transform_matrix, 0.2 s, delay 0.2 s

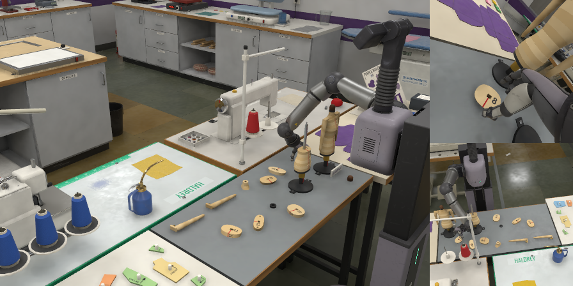R 459 -198 814, 14 -13 -98, -70 -72 0, 46, tips 13 -1 104, 13 79 106, 5 37 62, -8 34 55. Base. Camera -480 1479 1795, 60 -68 -43, -75 -66 0
matrix: 0.704 -0.696 0.140 0.459 -0.683 -0.718 -0.133 -0.198 0.193 -0.002 -0.981 0.814; gripper: 0.046; thumb: 0.013 -0.001 0.104; index: 0.013 0.079 0.106; middle: 0.005 0.037 0.062; ring: -0.008 0.034 0.055
base: 0.000 0.000 0.000

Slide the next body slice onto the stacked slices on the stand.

matrix: 0.701 -0.698 0.147 0.459 -0.683 -0.717 -0.141 -0.200 0.204 -0.002 -0.979 0.806; thumb: 0.013 0.000 0.104; ring: -0.008 0.034 0.056
